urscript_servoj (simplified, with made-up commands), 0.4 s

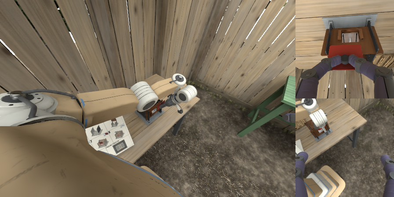R joints 120 50 -60 131 -83 19 -123, 363 -171 554, 49 47 -73, 62 -78 -8, 126, tips 0 -74 146, 0 74 147. L joints 62 -10 -23 29 -86 -107 91, 497 217 196, 16 52 -84, -97 26 -2, 9, tips 0 14 145, 0 -12 145. Torso joints 641. Base. Head 36 46. Camera 82 46 712, 56 41 -72, 59 -81 0
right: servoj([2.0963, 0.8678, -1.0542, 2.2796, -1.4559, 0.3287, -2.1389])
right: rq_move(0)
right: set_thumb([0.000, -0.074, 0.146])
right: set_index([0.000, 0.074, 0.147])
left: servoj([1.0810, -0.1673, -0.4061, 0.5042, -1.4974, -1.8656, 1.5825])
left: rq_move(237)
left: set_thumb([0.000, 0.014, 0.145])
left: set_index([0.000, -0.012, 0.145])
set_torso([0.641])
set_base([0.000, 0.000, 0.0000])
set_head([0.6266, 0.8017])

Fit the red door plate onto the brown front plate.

right: servoj([2.0951, 0.8683, -1.0547, 2.2795, -1.4554, 0.3271, -2.1397])
left: servoj([0.9706, -0.0650, -0.5216, 0.6433, -1.3896, -1.7694, 1.5121])
left: rq_move(255)
left: set_thumb([0.000, -0.009, 0.133])
left: set_index([0.000, 0.022, 0.124])
set_base([0.000, 0.000, 0.0001])
